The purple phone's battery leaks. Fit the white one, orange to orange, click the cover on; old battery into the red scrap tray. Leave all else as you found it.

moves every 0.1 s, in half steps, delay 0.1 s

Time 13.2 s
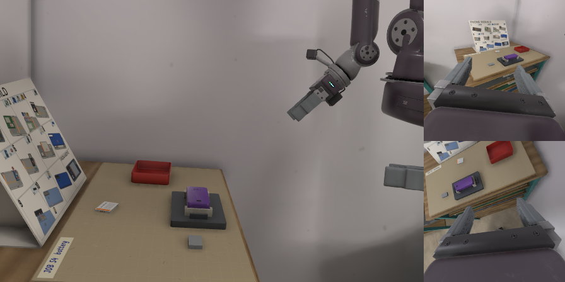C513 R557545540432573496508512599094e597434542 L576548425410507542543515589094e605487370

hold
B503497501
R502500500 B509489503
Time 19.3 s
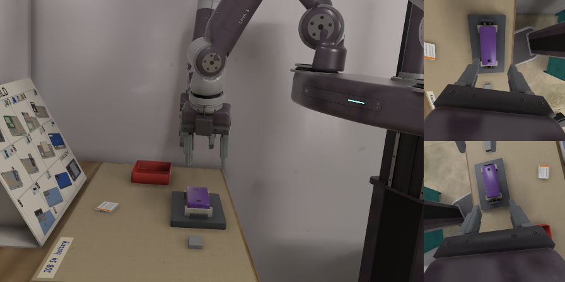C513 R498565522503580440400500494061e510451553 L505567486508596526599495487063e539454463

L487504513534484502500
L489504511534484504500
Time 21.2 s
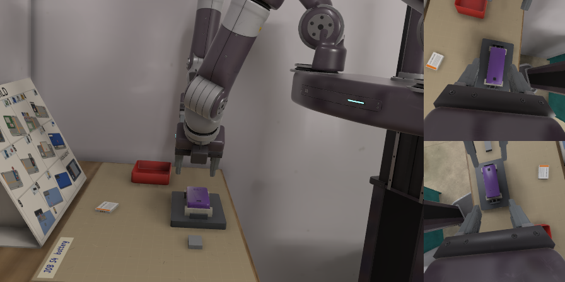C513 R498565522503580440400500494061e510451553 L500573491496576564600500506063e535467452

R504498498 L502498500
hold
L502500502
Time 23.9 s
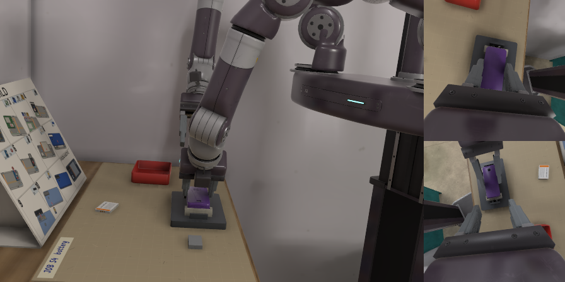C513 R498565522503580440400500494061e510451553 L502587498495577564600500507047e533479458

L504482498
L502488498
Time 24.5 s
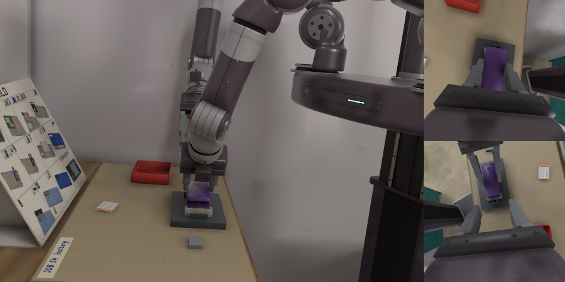C513 R498565522503580440400500494061e510451553 L502584499495577564600500507047e534477458

hold
L504484498
R504500498 L504470494
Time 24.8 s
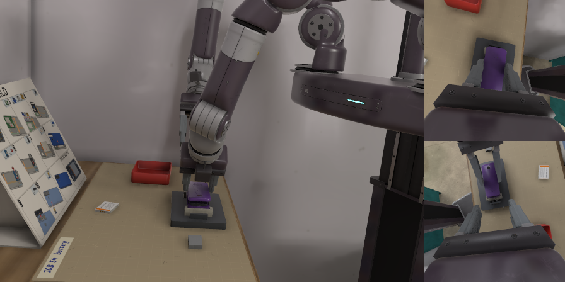C513 R498565522503580440400500494061e510451553 L502584499496577564600500507047e534477458

R505504486 L505464480
R508508471 L505466460
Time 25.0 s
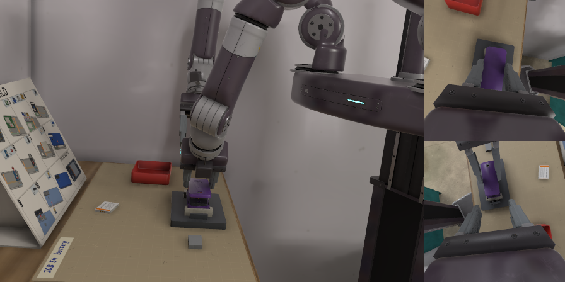C513 R498565522503580440400500494061e510451553 L502581498495577564600500507047e534474457

R511514455 L508474435
R512520441500500500500 L508484417
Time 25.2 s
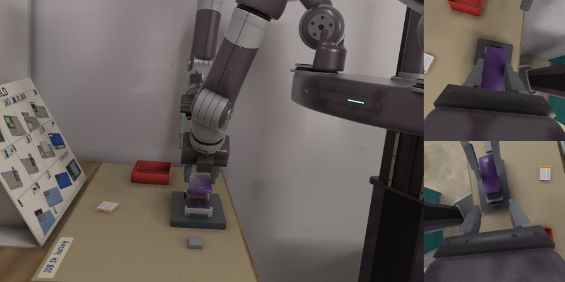C513 R498567519503580440400500494061e509452551 L502577494495577564600500507047e535470454

R515524429500498500500 L510488411
R517528425 L510490415
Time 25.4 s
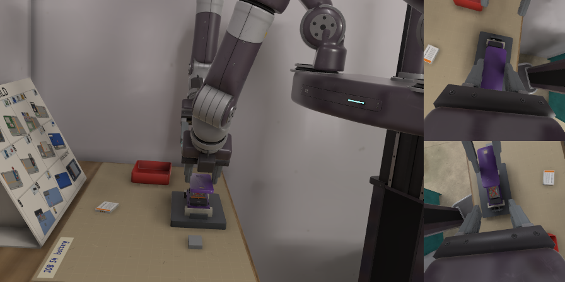C513 R499568515504580440400500494061e508454546 L503576488495576564600500507047e536468448

R515526433 L509492427
R512524447 L506492441
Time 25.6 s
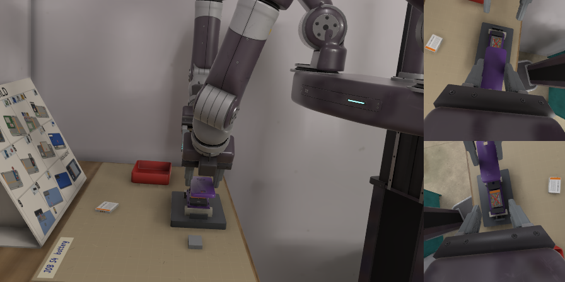C513 R501572504504580441400500493061e508457539 L504574476495576565600500507047e536467441

R508522469 L505494460
R505520488 L504496474
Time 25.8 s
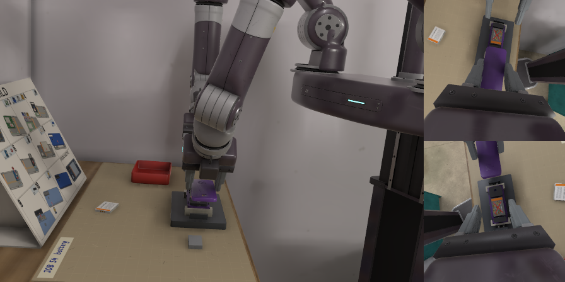C513 R502575498504580441400500493061e507460534 L504574469495576565600500507047e537467437

R502512498 L503498486
hold
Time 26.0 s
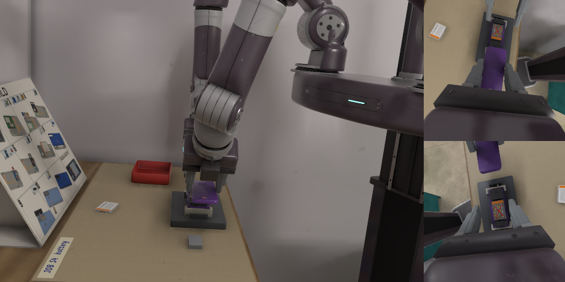C513 R502578497504580441400500493061e507462532 L505573466495576564600500507047e537467435

hold
hold
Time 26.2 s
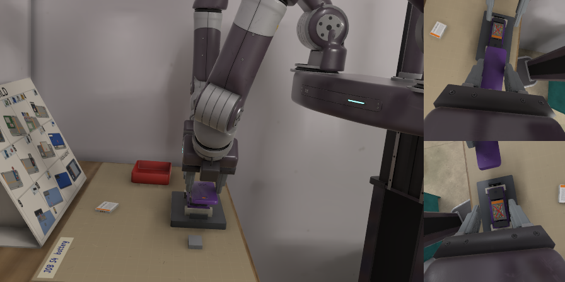C513 R502578497504580440400500493061e507463532 L505573466495576564600500507047e537467434

hold
L502498500500500502500
hold
